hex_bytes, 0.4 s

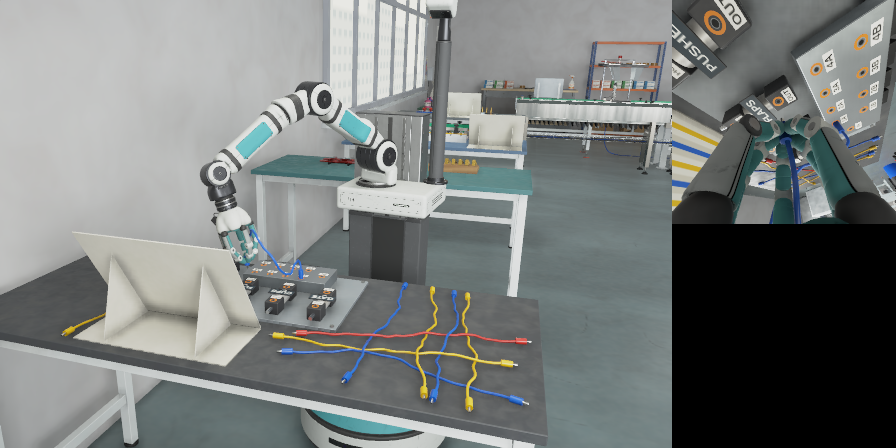R -253 558 1521, 32 94 -8, 92 -33 -20, 9, tips 0 -12 145, 13 -4 147, 8 11 146, -8 9 146, -11 -4 146. Base. Camera 1499, 0 29 96, 100 -1 0

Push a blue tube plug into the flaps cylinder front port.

7FE7BE8CA800800800FFF80080080080D7FA80D80D80780D7F380D80D7F380080D800800800
